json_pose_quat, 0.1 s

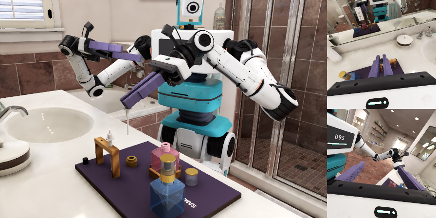R 389 -62 1193, -17 98 -7, 93 18 32, 128. L 611 114 1105, 75 -40 -53, -47 -88 0, 11. Base. Camera 1109 541 1295, -80 -51 -31, -54 84 1
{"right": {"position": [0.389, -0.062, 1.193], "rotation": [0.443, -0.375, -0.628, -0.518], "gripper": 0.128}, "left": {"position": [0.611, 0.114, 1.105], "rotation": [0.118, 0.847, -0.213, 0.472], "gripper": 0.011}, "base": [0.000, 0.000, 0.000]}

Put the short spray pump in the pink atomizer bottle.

{"left": {"position": [0.592, 0.164, 1.105], "rotation": [0.116, 0.851, -0.205, 0.470], "gripper": 0.000}}
